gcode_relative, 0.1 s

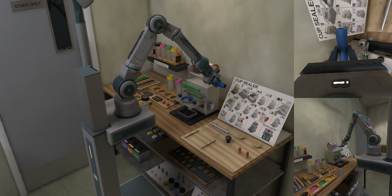R 631 -166 1037, 64 1 -77, -77 0 -64, 31. Base. Camera -618 -1255 1785, 49 75 -46, 82 -57 -7

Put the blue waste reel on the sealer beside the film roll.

G91 G1 X-0.1 Y2.0 Z0.2 A0.0 B0.0 C0.0 S19.9
